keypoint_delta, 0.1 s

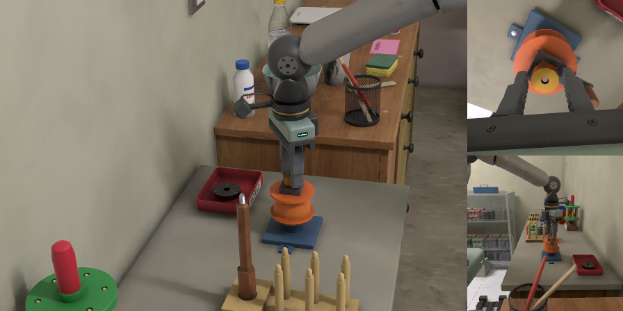R 72 631 1094, 0 100 0, -27 0 96, 40. Camera 1518, -3 47 88, 100 5 0

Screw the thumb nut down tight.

R500500500518501503482501497
